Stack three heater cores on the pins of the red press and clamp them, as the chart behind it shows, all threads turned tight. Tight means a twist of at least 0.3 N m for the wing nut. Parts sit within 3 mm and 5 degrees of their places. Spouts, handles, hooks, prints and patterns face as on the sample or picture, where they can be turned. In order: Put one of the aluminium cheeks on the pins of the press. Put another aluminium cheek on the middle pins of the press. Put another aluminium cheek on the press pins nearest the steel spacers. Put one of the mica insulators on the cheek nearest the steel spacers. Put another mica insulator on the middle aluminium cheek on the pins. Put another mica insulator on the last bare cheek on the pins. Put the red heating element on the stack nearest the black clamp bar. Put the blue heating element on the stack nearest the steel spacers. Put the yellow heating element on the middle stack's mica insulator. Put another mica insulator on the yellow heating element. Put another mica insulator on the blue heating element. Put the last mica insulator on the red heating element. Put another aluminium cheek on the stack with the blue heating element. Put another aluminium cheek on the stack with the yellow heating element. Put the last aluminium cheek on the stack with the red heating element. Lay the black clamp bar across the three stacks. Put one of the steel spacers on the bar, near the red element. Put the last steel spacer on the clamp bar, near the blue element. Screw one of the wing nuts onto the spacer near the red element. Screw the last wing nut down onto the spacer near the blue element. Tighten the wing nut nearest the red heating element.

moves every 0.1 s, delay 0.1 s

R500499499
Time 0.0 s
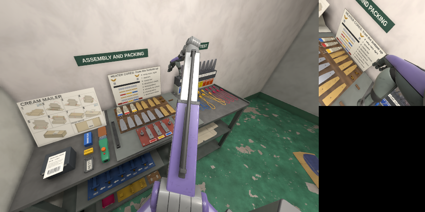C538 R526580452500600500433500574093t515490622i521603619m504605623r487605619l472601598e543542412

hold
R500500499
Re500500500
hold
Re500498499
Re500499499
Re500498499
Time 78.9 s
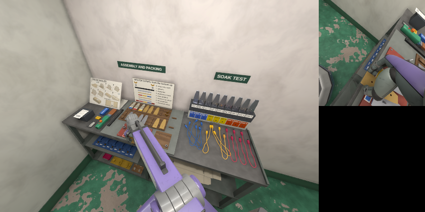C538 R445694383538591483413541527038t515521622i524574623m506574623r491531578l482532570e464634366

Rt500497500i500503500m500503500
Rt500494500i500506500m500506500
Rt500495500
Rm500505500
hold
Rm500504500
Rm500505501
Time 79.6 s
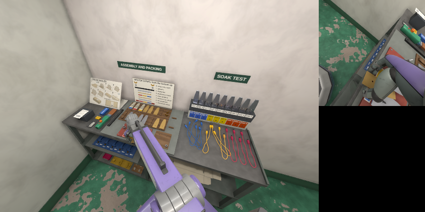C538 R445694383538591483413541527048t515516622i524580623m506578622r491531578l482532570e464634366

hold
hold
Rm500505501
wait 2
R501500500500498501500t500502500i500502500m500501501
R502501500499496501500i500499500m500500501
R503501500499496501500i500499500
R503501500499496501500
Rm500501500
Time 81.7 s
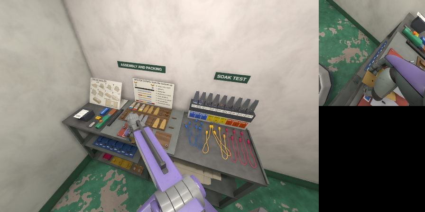C538 R445694383537592485411540521043t515520622i524581623m506575623r491530576l482532567e465635367

hold
Rt500501500
Rl501500500
hold
hold
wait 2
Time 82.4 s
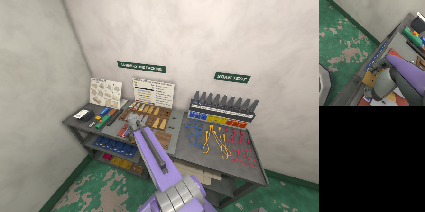C538 R445694383537592485411540521043t515520622i524581623m506575623r491531574l483532566e465635367

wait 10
Rt500505499i500498500m500497499r500499497l501500499
Rt500507499i499497500m500496499r500499496l501500497
R501499500r500499496l501499496
R501498500501501500500t500502500m500501500r500499496l501500496
Rt500498500r500499496
Rt500496500m500503500r500500497l501500500
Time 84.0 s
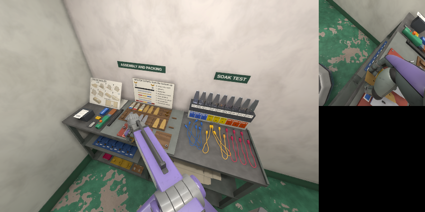C538 R446694383537592485411540522035t515526621i523578623m506573622r492529570l483531561e465634366

Rt500496500r500501500l500500503
Rt500497501i501501500m500502501r500501502l500500504
Rt500495501i501499500m500503501r500500506l499501509
Rm500503501r500500506
Rt500501500i500502499m500498500r500502506l500501506
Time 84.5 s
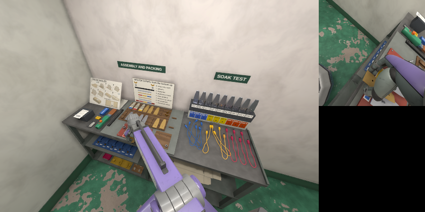C538 R446694383537592485411540523042t515521622i524579623m507576623r492530572l482531564e465634366

Rt500502500i500500499
Ri500496500
Rt500503499i500497500r500500499l501500500
Rr500499497l501500498
Rr500499496
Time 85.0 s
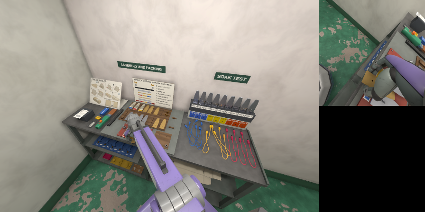C538 R446694383537592485411540523040t515520622i524576623m507575623r492531578l482532570e465634366

Rt500502500m500498499r500499496l501500498
hold
Rt500501500m500499500r500500501l500500501
Rt500500499m500501500
Rt500499500i500501500
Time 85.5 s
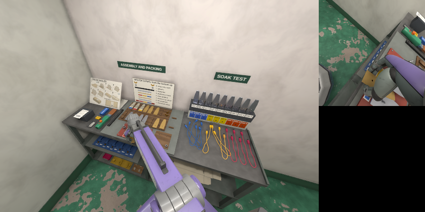C538 R446694383537592485411540523040t515521622i524576623m507576623r492531576l482531568e465634366

Rt500499500i500502500m500501500
Rt500498500m500501500
Rt500499500i500501500
Ri500499500m500501500
R501500500499499500500i500499500
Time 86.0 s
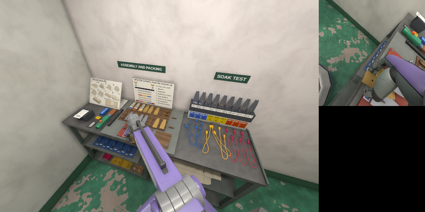C538 R446694383537592485411540523043t515519621i524578623m507577623r492531576l482531568e465634366

hold
hold
hold
Rt500502500i500497500m500497500r499501502l500501502
Ri500499500m500499500r499500501
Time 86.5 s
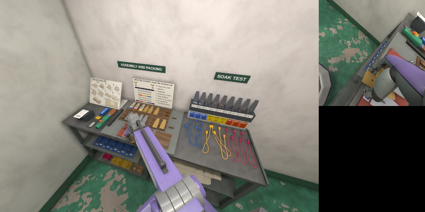C538 R446694383537592485411540521043t515519621i524577623m507577623r492531576l482531569e465634367

Rt500502500i500499500r500500498l501500500
Rt500502500m499499500r500499496l501500498
Rl501500497
Ri500499500m500499500r500499497
Rt500502500l501500499
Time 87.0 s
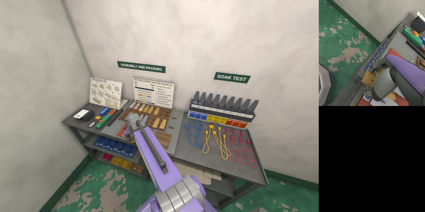C538 R446694383537591485411540521040t515521622i524576623m506576623r492530574l482532567e465634367

Rr500500498
hold
Ri500498500m500498500
R501499499
R502498498501500501500
R503498498t500503499
R503498498501501501500
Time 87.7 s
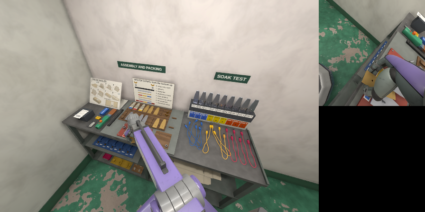C538 R446694383537592485411540522039t515521622i524575623m507575623r492530573l482532566e465634366

hold
hold
R501499500
hold
hold
R500500500
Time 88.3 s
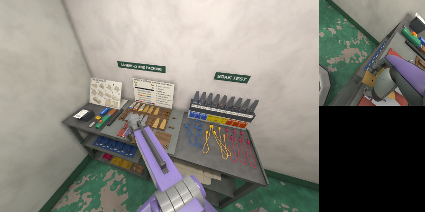C538 R447694382536592485411539523039t515521621i524575623m507575623r492530573l482532566e466634365

R497500501 B498499500
R494499502 B494497500
R492499503 B491495500
R490499503 B489494500
R487499504 B489493500
R487499504 B489493500
